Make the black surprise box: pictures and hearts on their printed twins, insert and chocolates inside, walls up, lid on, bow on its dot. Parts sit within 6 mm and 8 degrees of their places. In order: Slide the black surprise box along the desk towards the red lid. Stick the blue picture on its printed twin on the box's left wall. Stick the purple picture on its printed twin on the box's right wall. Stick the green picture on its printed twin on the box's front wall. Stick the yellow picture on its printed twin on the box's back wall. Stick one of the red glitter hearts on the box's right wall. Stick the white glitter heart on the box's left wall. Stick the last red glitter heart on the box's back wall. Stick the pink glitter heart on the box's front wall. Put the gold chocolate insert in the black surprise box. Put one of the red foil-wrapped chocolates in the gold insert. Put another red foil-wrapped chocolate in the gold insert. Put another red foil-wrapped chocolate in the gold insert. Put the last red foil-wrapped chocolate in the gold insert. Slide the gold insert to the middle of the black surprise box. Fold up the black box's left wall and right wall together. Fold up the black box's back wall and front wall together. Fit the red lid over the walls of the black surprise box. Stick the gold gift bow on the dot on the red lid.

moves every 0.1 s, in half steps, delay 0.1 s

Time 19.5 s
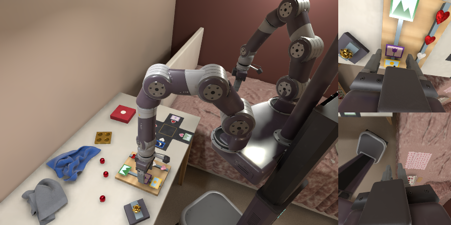C539 R605662512500600500518500598020e622545479 L489714396500600500535500594070e498588396

L502506498
L502516498
L504526498
L502528498
L502520498
L502510500
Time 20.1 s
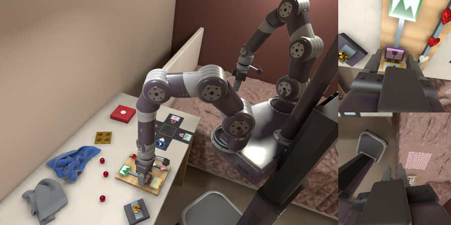C539 R605662512500600500518500598020e622545479 L489720396500600500535500594070e498594396

hold
L502500500
hold
L502498498500500500483
hold
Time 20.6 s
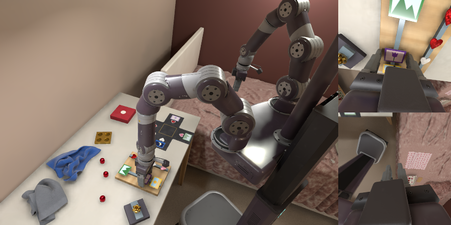C539 R605662512500600500518500598020e622545479 L489720396500600500535500594056e498594396

hold
hold
L502498500500500500497
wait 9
L504498500500500502500
hold
L502498498
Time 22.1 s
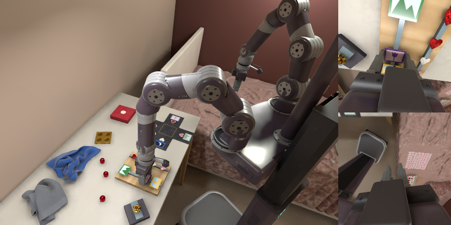C539 R605662512500600500518500598020e622545479 L489720396499600500535500594055e499594396

L500494498498500496500
Re500500498 L502486498498500488500e462488504
Re500500496 L508482498498500480500e460484504
Re500500496 L512476502498502474500e478486504
L520460522498508458500
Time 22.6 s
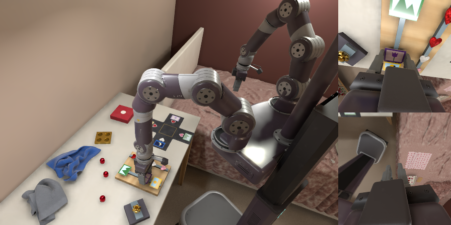C539 R605662512500600500518500598020e623545479 L490718396510600499535498594055e492591397

L528446544494518452500
L536460582494532470500
L538484614498546496500
L540498630504552508500
L540500634506552510500
